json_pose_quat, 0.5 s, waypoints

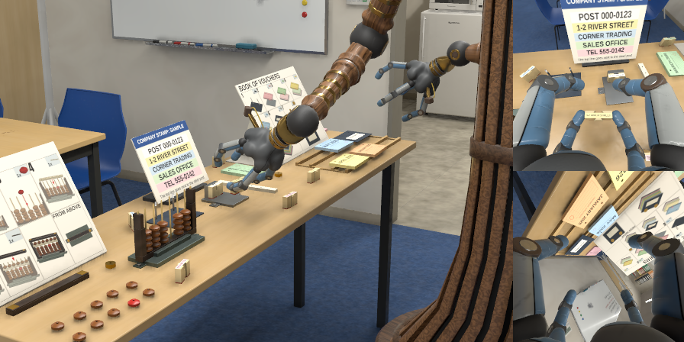R 481 -226 203, 80 11 -59, 57 14 81, 149, tips 0 -84 178, 84 0 179, 0 84 179, -84 0 179. L 460 560 123, 79 9 -60, 50 -66 57, 79, tips 0 49 178, 48 0 178, 1 -50 179, -50 1 178. Base. Camera -1060 2062 772, 66 -69 -29, -72 -69 -1
{"right": {"position": [0.481, -0.226, 0.203], "rotation": [0.310, 0.566, 0.688, 0.333], "gripper": 0.149, "thumb": [0.000, -0.084, 0.178], "index": [0.084, 0.000, 0.179], "middle": [0.000, 0.084, 0.179], "ring": [-0.084, 0.000, 0.179]}, "left": {"position": [0.460, 0.560, 0.123], "rotation": [0.147, 0.806, 0.388, 0.422], "gripper": 0.079, "thumb": [0.000, 0.049, 0.178], "index": [0.048, 0.000, 0.178], "middle": [0.001, -0.050, 0.179], "ring": [-0.050, 0.001, 0.178]}, "base": [0.000, 0.000, 0.000]}

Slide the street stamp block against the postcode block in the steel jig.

{"right": {"position": [0.481, -0.227, 0.203], "rotation": [0.309, 0.566, 0.688, 0.334], "index": [0.085, 0.000, 0.179], "middle": [0.000, 0.085, 0.179]}, "left": {"position": [0.561, 0.516, 0.121], "rotation": [0.122, 0.792, 0.433, 0.413], "gripper": 0.077, "thumb": [0.000, 0.050, 0.178], "middle": [0.000, -0.048, 0.178], "ring": [-0.049, 0.000, 0.178]}}
